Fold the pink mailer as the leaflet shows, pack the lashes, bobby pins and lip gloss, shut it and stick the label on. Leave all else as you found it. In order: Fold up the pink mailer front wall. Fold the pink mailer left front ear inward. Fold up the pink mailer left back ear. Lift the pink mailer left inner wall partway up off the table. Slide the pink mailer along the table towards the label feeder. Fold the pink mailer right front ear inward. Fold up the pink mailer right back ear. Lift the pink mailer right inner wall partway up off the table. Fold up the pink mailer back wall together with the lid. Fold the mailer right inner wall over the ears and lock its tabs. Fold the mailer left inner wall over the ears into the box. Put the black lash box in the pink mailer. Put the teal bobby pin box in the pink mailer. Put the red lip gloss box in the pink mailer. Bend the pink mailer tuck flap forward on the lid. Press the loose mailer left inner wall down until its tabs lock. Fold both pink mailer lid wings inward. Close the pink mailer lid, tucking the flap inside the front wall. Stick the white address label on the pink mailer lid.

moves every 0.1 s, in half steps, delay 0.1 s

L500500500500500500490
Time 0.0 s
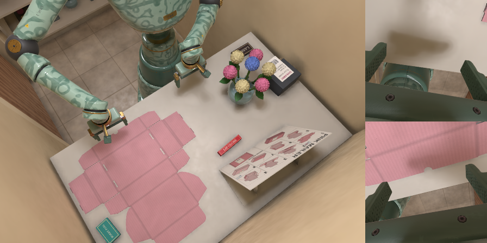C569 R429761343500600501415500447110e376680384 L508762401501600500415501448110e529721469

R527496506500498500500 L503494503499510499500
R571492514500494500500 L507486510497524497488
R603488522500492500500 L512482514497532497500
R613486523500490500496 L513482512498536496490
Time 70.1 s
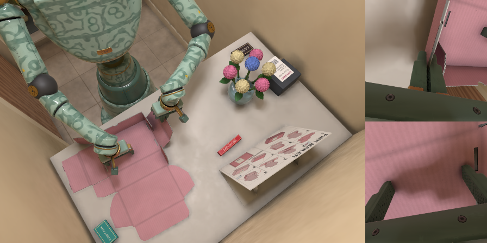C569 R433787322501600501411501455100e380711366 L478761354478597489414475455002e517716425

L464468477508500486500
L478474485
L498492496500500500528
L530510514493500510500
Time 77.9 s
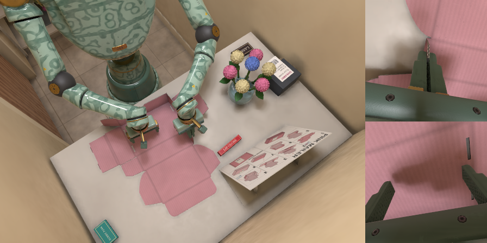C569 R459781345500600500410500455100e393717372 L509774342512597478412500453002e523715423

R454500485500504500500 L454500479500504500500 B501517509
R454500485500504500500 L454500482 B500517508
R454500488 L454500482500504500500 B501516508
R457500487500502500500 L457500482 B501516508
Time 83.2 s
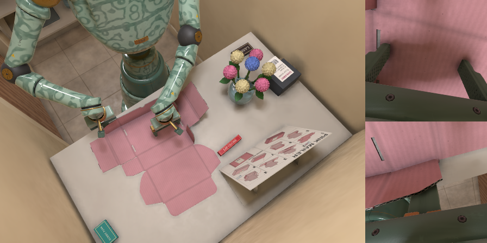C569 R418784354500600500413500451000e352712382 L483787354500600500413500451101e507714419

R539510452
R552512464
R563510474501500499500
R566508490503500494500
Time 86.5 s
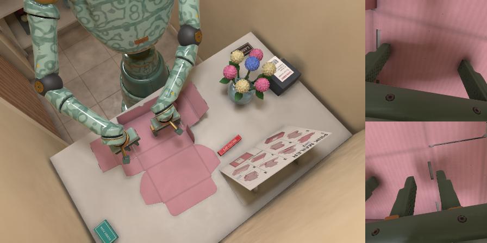C569 R447781330513599508417515447040e384715370 L483787354500600500413500451101e507714419

R479514399493490510500
R488508434495492506500
R495504470497496503500
hold
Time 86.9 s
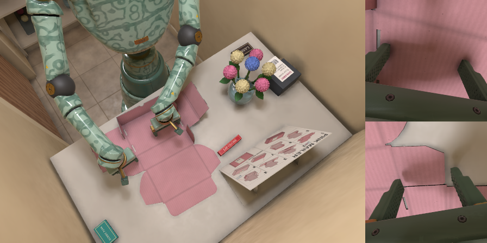C569 R443783312507600505420509441070e397708364 L483787354500600500413500451101e507714419

hold
R501516499 L501518501
R504528498
R509530503
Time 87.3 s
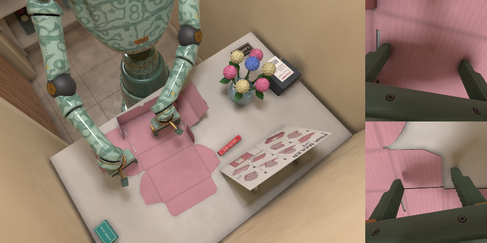C569 R443784311507600505420508441070e398708364 L483787354500600500413500451101e507714419

R513520504
R516512506
R522508509499500499500
R520508508494500495500 L501516501
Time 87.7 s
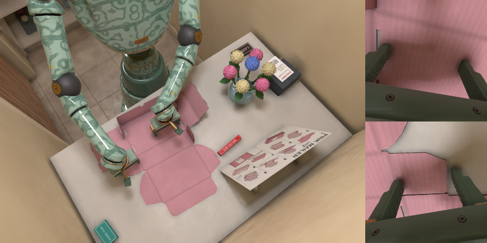C569 R444788312506600504420507441071e402709365 L483787354501600500413500451101e507714419

R514506505490502488500
R513504504481502480500
R512502505476502475500
R512502505478502477500
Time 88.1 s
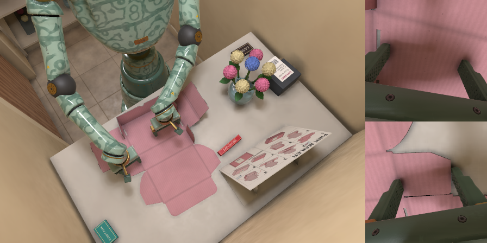C569 R445788312510599494419505442071e394712367 L483787354500600500413500451101e507714419

R512502505485504481500
R513502507488504483500
R514502505490508485500
R514502502491518486500
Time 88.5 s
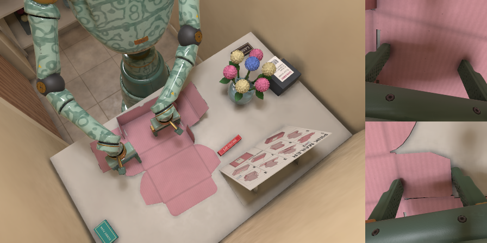C569 R446787312521595478418505443072e383716371 L483787354500600500413500451101e507714419

R517502499495528485500
R514498499506526479500
R513492501516520471500
R510484504521510468500
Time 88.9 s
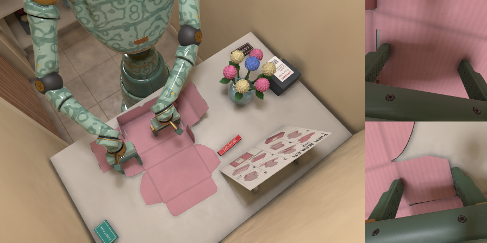C569 R447787311525592470411510456072e380718374 L483787354500600500413500451100e507714419

R510476507526500469500
R512474508526494475500
R513476509522492482500
R514478508519492488500
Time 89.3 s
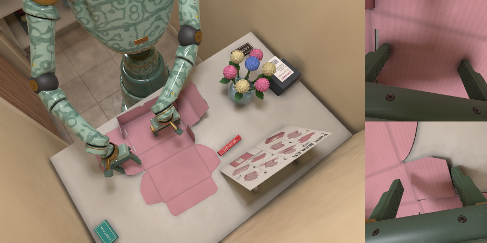C569 R447782311542589483414533461071e377716373 L483787354500600500413500451101e507714419

R514480508518492489494
R516480506518490492500
R514482508518488498494
R513480507518488501500
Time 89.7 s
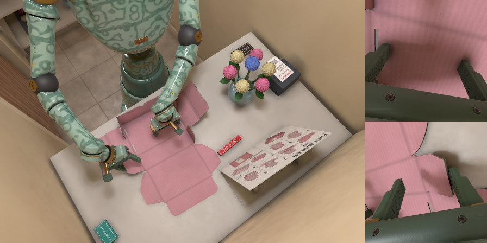C569 R449778313548588498419544461060e381713369 L483787354500600500413500451100e507714419

R512482505516488501500
R507488501511492500500
hold
hold
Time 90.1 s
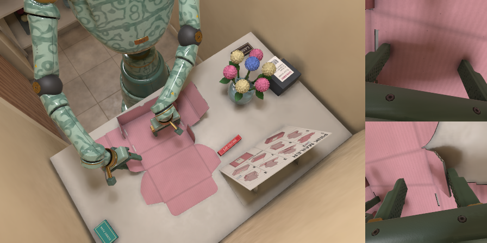C569 R451775314547588509421547460060e384711367 L483787354500600500413500451100e507714419

hold
R516492506506492503490
R529484516510484507500
R545484522510486507500
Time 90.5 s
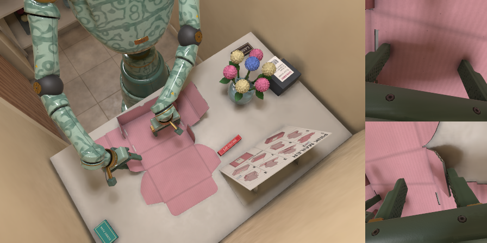C569 R452774315547588512422547459050e386711366 L483787354501600500413500451100e507714419

R549494526
R552508529
R555518529
R553532528
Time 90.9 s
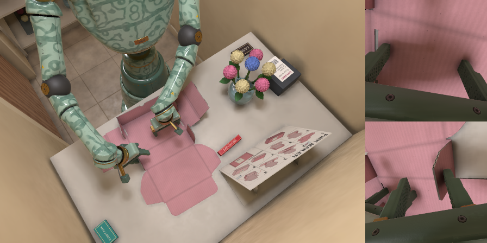C569 R461772320543588519423547456050e393710365 L483787354500600500413500451100e507714419

R545542522
R530546517
R517540508
R507526504
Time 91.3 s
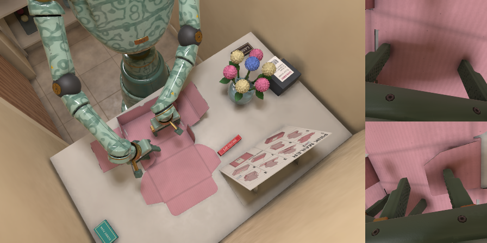C569 R470780325543588519423547456050e401712367 L483787354500600500413500451100e507714419

hold
hold
hold
R487476491493500513500
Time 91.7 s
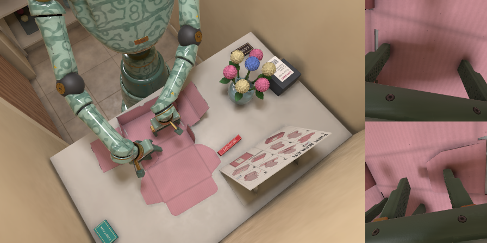C569 R471782325543588518423547456050e403712368 L483787354500600500413500451100e507714419

R468452481485500525500
R448446468484500532500
R436456463487500532500
R438450464491498522500
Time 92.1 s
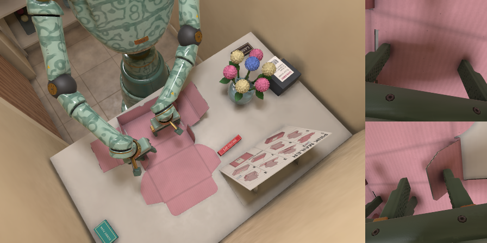C569 R464774321527596510417529453050e397710365 L483787354501600500413500451100e507714419

R438442467495496512500
R424454470497494509500
R411476472499494507504
R404500480499494507500
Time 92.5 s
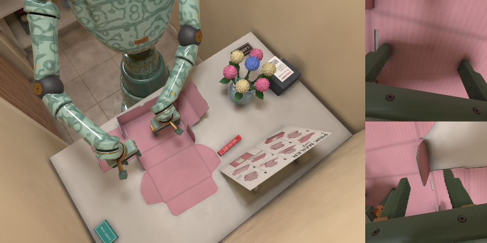C569 R449764315518598507416519449050e389705362 L483787354500600500413500451100e507714419

R406514489499494507509
R412532506497494509500
R420548524499494507507
R428558537499494507500
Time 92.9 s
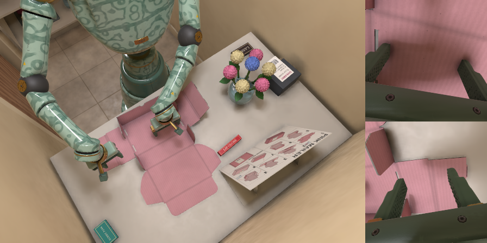C569 R430768315513599506417514445067e376704364 L483787354500600500413500451100e507714419

R429560541499494507500
R432558541499494507500
R436554536497494506500
R460536523499496504500
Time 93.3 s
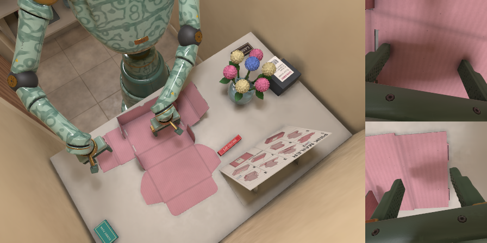C569 R415780324508600505419509442067e364708370 L483787354500600500413500451100e507714419

R485514508500498503503
hold
hold
hold
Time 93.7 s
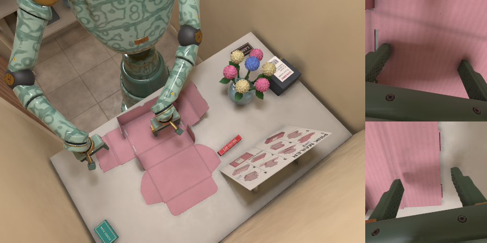C569 R412783326506600504420508440070e360708373 L483787354500600500413500451100e507714419

hold
R504516501
R506530503
R510530504
R512520505
R517512508
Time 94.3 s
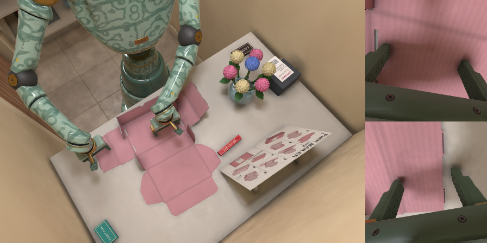C569 R413788326506600505420508440070e362711374 L483787354500600500413500451100e507714419

R520508511499500499500
R522508512495500493500
R516506506491502486500
R512504505482502478500
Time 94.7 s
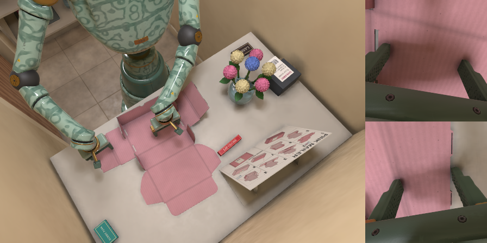C569 R415788327505600501420505440072e362711374 L483787354501600500413500451100e507714419

R512504505475502474500
R514504505472506474500
R514502505475512474500
R516502504482522478500
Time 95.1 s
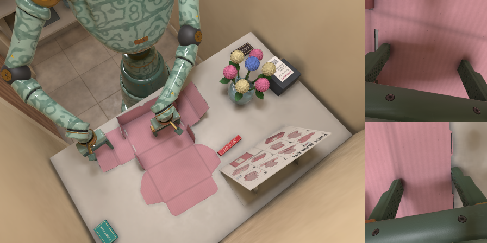C569 R415788327518597483419505441072e353711381 L483787354501600500413500451100e507714419

R517502499492530482500
R515498498505526477500
R514494499514520470500
R511488500523510467500
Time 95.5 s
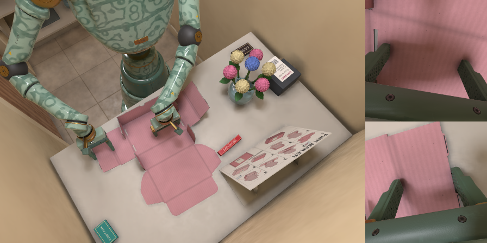C569 R416787326525592470411510456072e349712386 L483787354500600500413500451100e507714419

R508482500527502468500
R510476501530494468500
R511472502531490472496
R514472505533484479500
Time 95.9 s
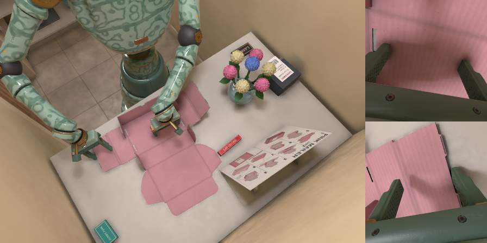C569 R416783326545588487415538462071e347708383 L483787354500600500413500451100e507714419

R519472509532478486491
R522474512530476497500
R520478513526476508500
R514484508517484508500
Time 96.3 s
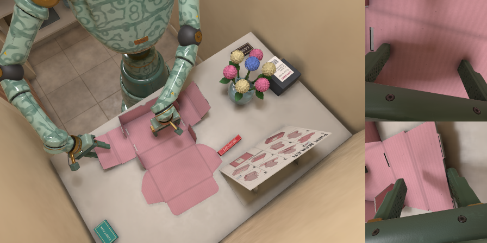C569 R418778327551586509423550461061e351707378 L483787354500600500413500451100e507714419

hold
hold
R503500500500498500500
hold
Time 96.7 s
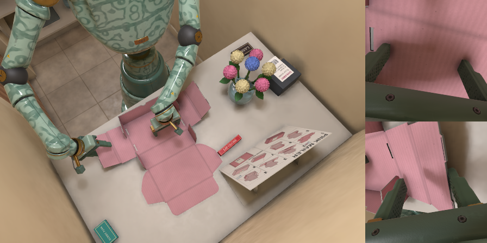C569 R419776328546586519424550459060e355706375 L483787354501600500413500451100e507714419

hold
R506500503500496511464
R510498507497494524460
R514496508491496533460
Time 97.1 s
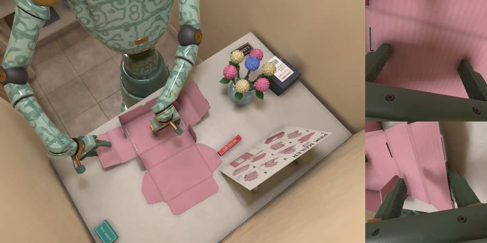C569 R419776329543588520423548457052e355706374 L483787354501600500413500451100e507714419

R516496509486498533478
R517496508483500533500
R510494504480500536500
R512494505481500532500
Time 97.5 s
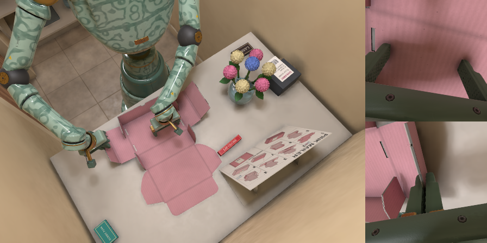C569 R423775331519598510415521452002e359704370 L482787354500600500413500451100e507714419

R510492504487500523500
R507486501496500507500
R501478499504500493500
R500468497511500483500
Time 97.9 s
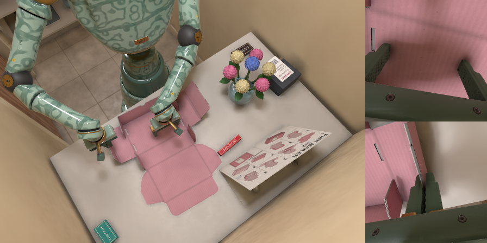C569 R424773332506600503413506451002e361703369 L482787354500600500413500451100e507714419

R501462499512500478500
R507458501511500483500
R513456507508500488500
R525458512503500494500
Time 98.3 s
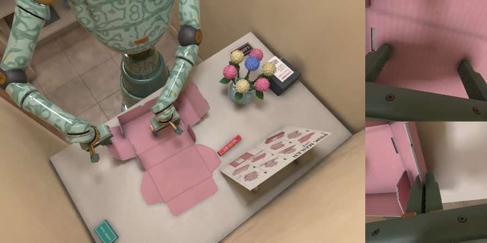C569 R426766333520597511415523452002e357701369 L482787353500600499413499451100e507714419

R532460516500500500500
R539466520495500509500
R539472520492500514500
R526474513493500510500
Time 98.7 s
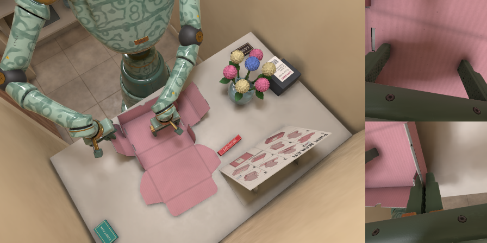C569 R432760336520597511415523453002e359700367 L482787353498600499413498451100e508715420

R507488501499500501528
R477506484504500490500
R455514472508500486524
R462486479501500499500
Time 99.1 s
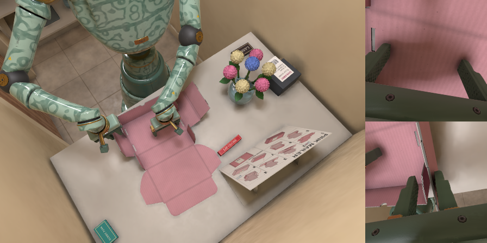C569 R432759336519598510414521453035e358699367 L482787353500600500412500452100e507714419

R484448491492500514500
R497452497491500516500
R500480497
hold
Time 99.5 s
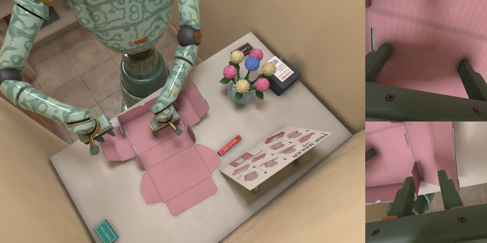C569 R428752334513599507414515452035e358695365 L482787353500600500412500452100e506714419

hold
hold
hold
R504500501
R506498503
